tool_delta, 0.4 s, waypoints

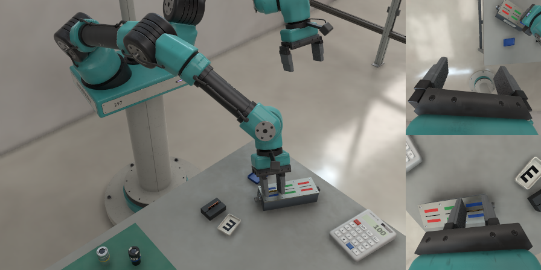R 173 881 766, 10 86 -50, -98 0 -19, 34. L 277 653 1054, 20 92 -33, -89 4 -45, 94. Camera 1704, -1 66 75, 100 2 0

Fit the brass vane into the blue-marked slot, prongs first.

R499500502500500500510 L500500500
